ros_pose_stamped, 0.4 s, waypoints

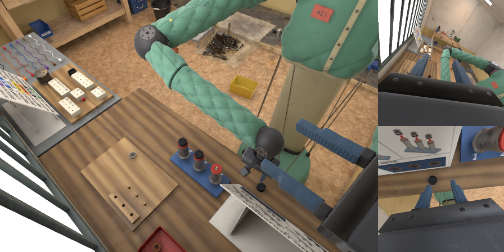R 616 28 116, 0 -1 -100, 3 -100 1, 46. L 839 94 637, -18 -98 -10, -95 15 26, 60. Base. Camera 1029 101 888, -45 -41 -79, -62 78 -5
right_pose: {position: {x: 0.6161, y: 0.0283, z: 0.1157}, orientation: {x: 1.000, y: 0.017, z: -0.001, w: 0.003}}
right_gripper: {position: 0.0464}
left_pose: {position: {x: 0.8388, y: 0.0941, z: 0.6371}, orientation: {x: 0.545, y: -0.502, z: 0.357, w: 0.569}}
left_gripper: {position: 0.0598}
base: {forward: 0.0000, left: 0.0000, turn_left: 0.000}

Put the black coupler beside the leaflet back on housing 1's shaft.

right_pose: {position: {x: 0.5931, y: 0.0666, z: 0.0573}, orientation: {x: 0.976, y: 0.218, z: -0.002, w: 0.002}}
left_pose: {position: {x: 0.8390, y: 0.0951, z: 0.6370}, orientation: {x: 0.545, y: -0.502, z: 0.357, w: 0.569}}
